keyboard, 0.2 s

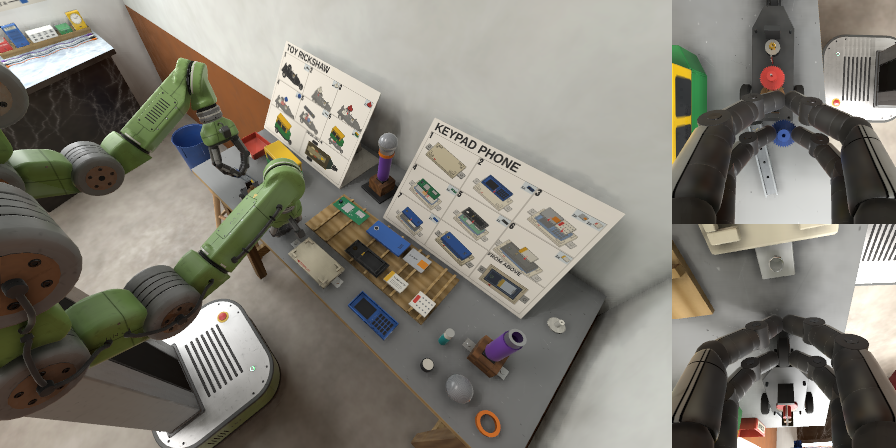R -160 696 506, -19 95 25, -79 0 -61, 0, tips 18 -7 146, 18 6 146, -18 11 146, -18 -13 147. L -289 620 646, 27 90 -34, -79 0 -61, 0, tips 18 7 146, 18 -6 146, -18 -14 147, -18 15 147. Base. Camera 721, -1 81 59, 100 1 0

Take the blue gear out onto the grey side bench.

L> a29 f16 w27
